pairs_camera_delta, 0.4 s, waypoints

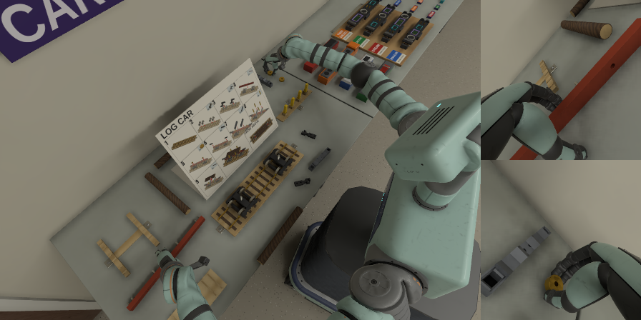R 139 -408 1201, 4 50 87, -75 -56 35, 17, tips 13 24 104, 19 55 105, 5 53 105. L -209 319 805, 2 47 88, 78 54 -31, 56, tips 13 -4 104, 20 -72 105, 5 -73 105. Base. Camera 1711, -4 -49 -87

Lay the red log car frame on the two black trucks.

R: position x=+0 y=+0 z=+0 rotation rx=-0.1 ry=+0.0 rz=+0.0 grip=-15 thumb thumb_x=+1 thumb_y=+12 thumb_z=-4 index index_x=-1 index_y=-7 index_z=-2 middle middle_x=+0 middle_y=-6 middle_z=-2 | L: position x=+0 y=+0 z=-4 rotation rx=+0.1 ry=-0.7 rz=-0.8 grip=-1 thumb thumb_x=+0 thumb_y=-2 thumb_z=+0 index index_x=+0 index_y=-1 index_z=+0 middle middle_x=+0 middle_y=-1 middle_z=+0 | base forward=+0 left=+0 turn_left=+0.0
